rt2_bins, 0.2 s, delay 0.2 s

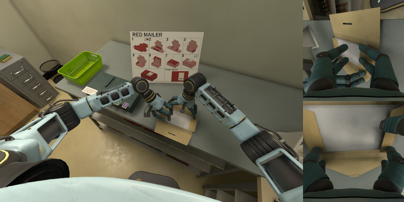R 499 -85 817, 1 6 -100, 24 97 6, 112, tips 18 -79 123, 19 78 123, -19 78 124, -19 -79 123. L 430 -10 846, -16 -62 -77, 18 74 -64, 24, tips 19 20 131, 19 -20 131, -19 -20 131, -19 22 131. Base. Head 10 54. Camera 125 13 1395, 57 10 -81, 18 -98 0

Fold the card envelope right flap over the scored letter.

0 128 128 128 128 128 128 0 128 129 129 128 128 128 128 128 128 128 128 128 126 123 129 128 128 128 200 128 128 128 128 128 128 128 128 128 128 128 128 128 128 128 128 128
